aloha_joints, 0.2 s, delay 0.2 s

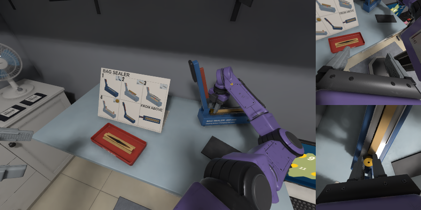R joints -46 64 -114 90 21 135 26, 287 -680 938, 0 0 -100, -98 18 0, 24. L joints 116 48 82 98 129 83 -81, 449 47 1167, -22 -75 -62, -97 26 3, 94. Torso joints 722. Base. Camera 111 -60 1451, 54 -53 -65, -71 -71 0
[2.026, 0.836, 1.438, 1.717, 2.246, 1.449, -1.422, 1.00, -0.811, 1.117, -1.984, 1.573, 0.373, 2.349, 0.450, 0.26, 0.722, 0.000, 0.000, 0.000]

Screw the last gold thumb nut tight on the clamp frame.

[2.027, 0.839, 1.439, 1.721, 2.247, 1.448, -1.421, 1.00, -0.622, 1.050, -2.053, 1.606, 0.117, 2.533, 1.317, 0.17, 0.722, 0.000, 0.000, 0.000]
